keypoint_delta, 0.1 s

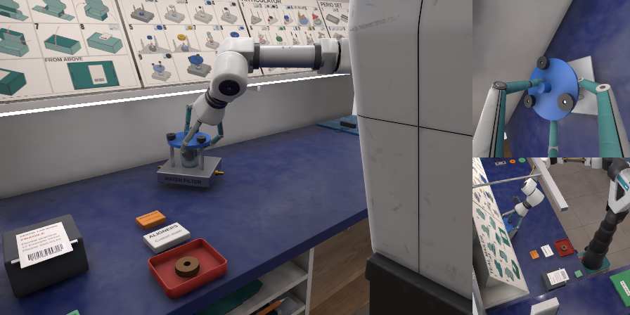R -140 277 900, -43 69 58, 41 72 -55, 50, tips 0 -26 198, 24 23 197, -26 23 197. Base. Camera 408, -1 35 94, 100 2 0

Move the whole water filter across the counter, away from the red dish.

R493498507504507493490487511t500531488i460469483m542467482 B500500500
